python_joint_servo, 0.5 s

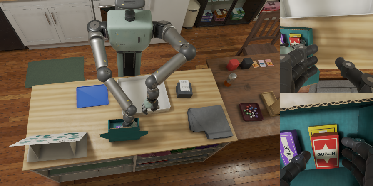R joints 84 -6 -118 40 -66 16 50, 642 -24 47, 0 1 -100, -1 100 1, 57, tips 0 -38 145, 23 36 147, 0 36 147, -23 36 147. L joints 114 20 -116 88 -73 22 66, 582 123 258, 1 1 -100, 0 100 1, 31, tips 0 25 145, 23 -23 146, 0 -24 147, -23 -24 147. Torso joints 811. Base. Camera 1195 -40 1584, -49 7 -87, 6 100 4
right.servo_j([1.464, -0.099, -2.059, 0.701, -1.161, 0.286, 0.874])
right.gripper.move(0.057)
right.move_thumb(0.000, -0.038, 0.145)
right.move_index(0.023, 0.036, 0.147)
right.move_middle(0.000, 0.036, 0.147)
right.move_ring(-0.023, 0.036, 0.147)
left.servo_j([1.986, 0.352, -2.030, 1.541, -1.276, 0.380, 1.158])
left.gripper.move(0.031)
left.move_thumb(0.000, 0.025, 0.145)
left.move_index(0.023, -0.023, 0.146)
left.move_middle(0.000, -0.024, 0.147)
left.move_ring(-0.023, -0.024, 0.147)
torso.move(0.811)
base.move(0.000, 0.000, 0.000)

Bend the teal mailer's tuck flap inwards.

right.servo_j([1.613, -0.033, -2.008, 0.874, -1.242, 0.311, 0.937])
right.gripper.move(0.058)
right.move_thumb(0.000, -0.040, 0.145)
right.move_middle(0.000, 0.037, 0.147)
right.move_ring(-0.023, 0.037, 0.147)
left.servo_j([1.986, 0.351, -2.030, 1.538, -1.277, 0.381, 1.156])
left.move_thumb(0.000, 0.026, 0.145)
left.move_middle(0.000, -0.023, 0.147)
